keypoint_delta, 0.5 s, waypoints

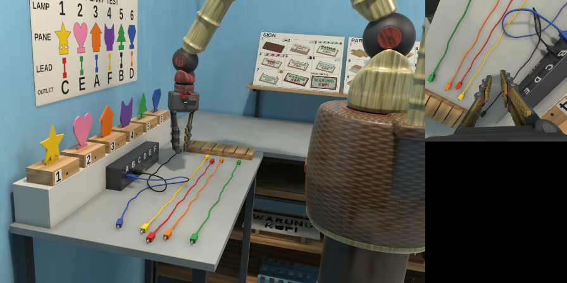R -81 381 1289, -1 100 0, -91 -1 -41, 22. Base. Camera 471, 2 27 96, 100 -6 0

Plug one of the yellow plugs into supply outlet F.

R574512613503499477497499526
